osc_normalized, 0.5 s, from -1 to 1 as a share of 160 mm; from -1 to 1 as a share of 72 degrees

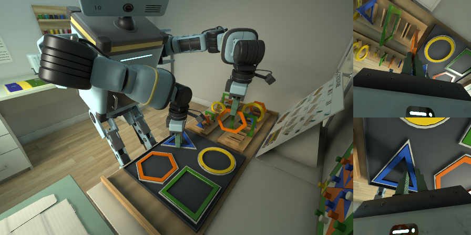R 463 -69 831, 0 1 -100, 51 -86 0, 19. L 605 81 961, -5 4 -100, 26 -96 -5, 5. Base. Camera 790 -460 1253, -56 65 -51, 76 65 -1

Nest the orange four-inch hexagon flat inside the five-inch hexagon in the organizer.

[0.003, 0.051, 0.151, -0.004, -0.067, 0.000, 0.66, -0.232, -0.082, 0.135, 0.088, 0.092, 0.491, 1.00, 0.000, 0.000, 0.000]
